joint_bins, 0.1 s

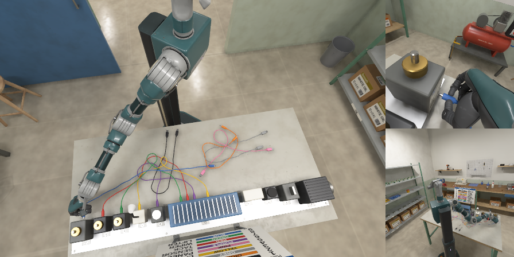R joints -30 29 80 61 9 -49 75, -68 -806 36, 26 -30 -92, -75 -66 0, 2, tips 18 34 106, 19 57 108, 7 45 63, -10 43 56, -22 42 51. Torso joints 807. Base. Camera 391 -537 1142, -19 34 -92, 87 50 1

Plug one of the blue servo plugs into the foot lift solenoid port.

129 129 128 127 128 128 128 0 128 128 128 128 128 128 128 128 128 128 128 128 128 128 128 128 128 128 128
